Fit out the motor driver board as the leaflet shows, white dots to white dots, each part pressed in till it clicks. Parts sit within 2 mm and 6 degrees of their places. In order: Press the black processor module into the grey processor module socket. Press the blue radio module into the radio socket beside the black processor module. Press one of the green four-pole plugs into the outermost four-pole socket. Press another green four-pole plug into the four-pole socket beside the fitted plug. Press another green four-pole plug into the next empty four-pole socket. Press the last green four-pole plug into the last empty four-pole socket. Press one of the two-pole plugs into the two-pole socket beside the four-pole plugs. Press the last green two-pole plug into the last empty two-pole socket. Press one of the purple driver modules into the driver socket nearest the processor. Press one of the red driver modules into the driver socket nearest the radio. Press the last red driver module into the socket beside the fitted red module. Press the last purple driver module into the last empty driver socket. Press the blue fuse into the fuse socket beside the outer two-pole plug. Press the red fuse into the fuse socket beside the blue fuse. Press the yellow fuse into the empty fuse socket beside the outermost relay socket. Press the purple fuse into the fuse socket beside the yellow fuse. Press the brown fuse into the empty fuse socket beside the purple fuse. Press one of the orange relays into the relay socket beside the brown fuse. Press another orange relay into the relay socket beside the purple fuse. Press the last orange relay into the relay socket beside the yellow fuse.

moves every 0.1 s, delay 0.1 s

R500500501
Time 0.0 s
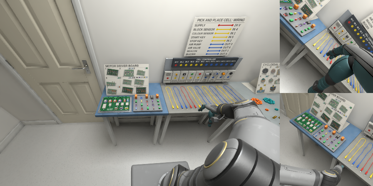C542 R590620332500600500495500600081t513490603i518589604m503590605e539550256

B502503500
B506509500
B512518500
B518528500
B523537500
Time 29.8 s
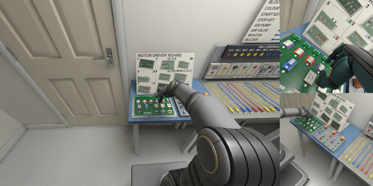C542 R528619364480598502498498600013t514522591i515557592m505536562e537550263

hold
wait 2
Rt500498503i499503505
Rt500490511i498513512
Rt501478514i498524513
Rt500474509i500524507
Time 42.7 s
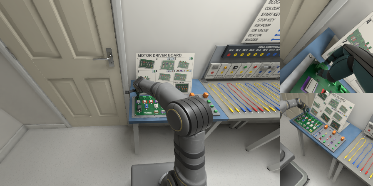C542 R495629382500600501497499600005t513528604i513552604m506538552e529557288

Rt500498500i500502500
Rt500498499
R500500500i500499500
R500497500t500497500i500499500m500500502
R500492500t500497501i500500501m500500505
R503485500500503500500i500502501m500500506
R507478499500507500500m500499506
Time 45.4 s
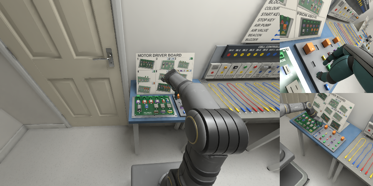C542 R563615368500600500593500537012t512522604i513557605m506537563e538551279

R543510489499523500500
R536514491499520499500
R525516493500515499500
R514516496
R506513498500504500500
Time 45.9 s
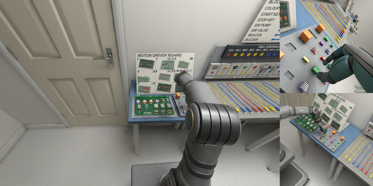C542 R579620364500600500600500507012t512522604i513557605m506537563e539552285

hold
hold
hold
hold
R500505501
R500510501
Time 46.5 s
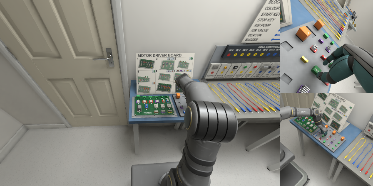C542 R580623363500600500600500503012t512522604i513557605m506537563e540553286

R500514501
R500515500
R500512500
R500508500
hold
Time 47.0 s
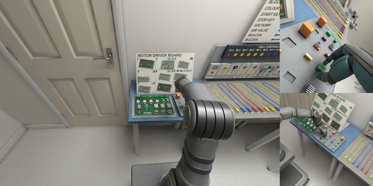C542 R580628363500600500600500504012t512522604i513557605m506537563e540554288

hold
hold
Rt500504500i500495500
hold
Rt500504500i500495500
Rt500504500i500494500
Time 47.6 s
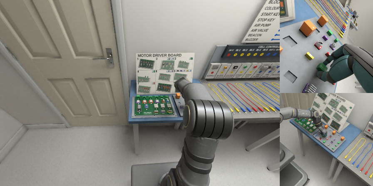C542 R580629363500600500600500503008t512525604i513554606m506537563e540554288

Ri500494500
Rt501500500i500497499
Rt501504499i501494498m500500499
Rt501509497i502490496m500500497
Rt501511496i502490496
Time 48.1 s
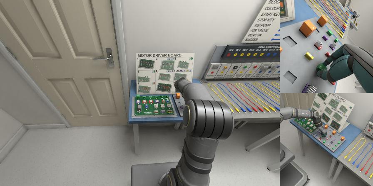C542 R580629363500600500600500503005t513526605i513551606m506537563e540554288

Rt501512496i502489496m500500497
Rm500500497
Rt500510497
R500500501m500500497
hold
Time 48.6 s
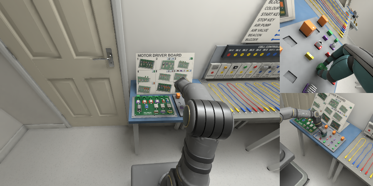C542 R580629363500600500600500503004t513528604i513550605m506537558e540554288

hold
R500495500t501510497m500500498
R499489500500499500500
R495482502500495500500
R490479503500490500500m500500498
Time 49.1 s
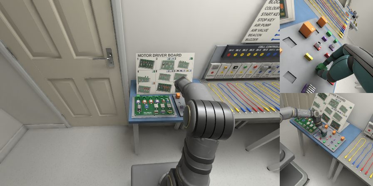C542 R580627363500600500600500504004t513527604i513550605m506537555e540554287

R480480507500484500500
R472482509500480500500
R465486512500478500500
R462489512500477500500
R461492513500476500500
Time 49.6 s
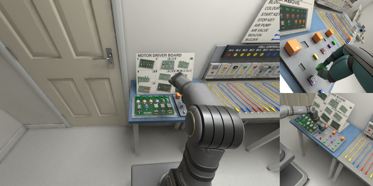C542 R570620367500600500596500528004t513527604i513550605m506537553e539551282

R461493513500476500500
R461495513500476500500
R460496513500476500500
R460497513500476500500
R460498513501477500500
